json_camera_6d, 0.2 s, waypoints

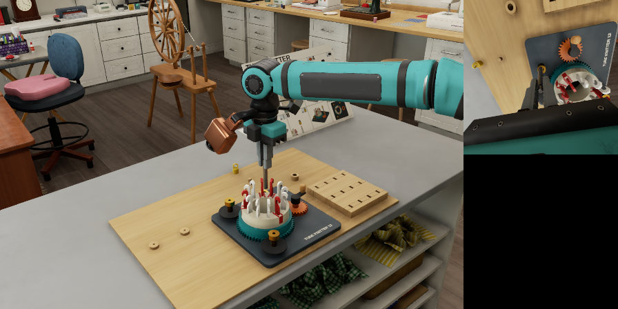R 86 20 1107, 5 88 47, 62 34 -71, 10. Camera 674, -5 -88 -46
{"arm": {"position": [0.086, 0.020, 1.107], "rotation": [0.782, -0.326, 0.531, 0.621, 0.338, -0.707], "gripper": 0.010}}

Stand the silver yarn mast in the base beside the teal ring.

{"arm": {"position": [0.083, 0.025, 1.104], "rotation": [0.782, -0.323, 0.534, 0.622, 0.337, -0.707], "gripper": 0.000}}
